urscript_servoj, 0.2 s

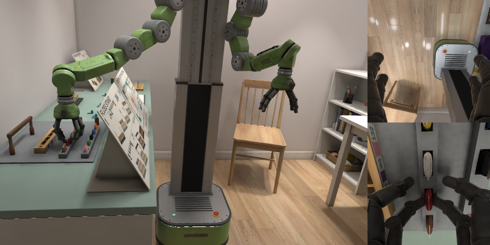R joints 51 28 25 24 153 92 9, 412 -602 45, 0 0 -100, -5 100 0, 40, tips 18 -28 146, 18 28 146, -18 12 147, -18 -12 147. L joints 20 -38 60 91 60 -148 130, 352 294 182, 0 0 -100, 0 -100 0, 126, tips 18 74 147, 18 -74 147, -18 -74 147, -18 74 147. Torso joints 838. Base. Camera 1485 -258 502, -94 11 -33, 9 99 6
servoj([0.8843, 0.4816, 0.4379, 0.4192, 2.6683, 1.5984, 0.1597]) # right
rq_move(174) # right
set_thumb([0.018, -0.028, 0.146]) # right
set_index([0.018, 0.028, 0.146]) # right
set_middle([-0.018, 0.012, 0.147]) # right
set_ring([-0.018, -0.012, 0.147]) # right
servoj([0.3429, -0.6656, 1.0451, 1.5852, 1.0433, -2.5758, 2.2711]) # left
rq_move(0) # left
set_thumb([0.018, 0.074, 0.147]) # left
set_index([0.018, -0.074, 0.147]) # left
set_middle([-0.018, -0.074, 0.147]) # left
set_ring([-0.018, 0.074, 0.147]) # left
set_torso([0.838])
set_base([0.000, 0.000, 0.0000])

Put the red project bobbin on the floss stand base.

servoj([0.8832, 0.4660, 0.4647, 0.4272, 2.6571, 1.6245, 0.1503]) # right
set_index([0.018, 0.028, 0.147]) # right
set_middle([-0.018, -0.002, 0.142]) # right
set_ring([-0.018, 0.002, 0.142]) # right
set_base([0.000, 0.000, 0.0003])
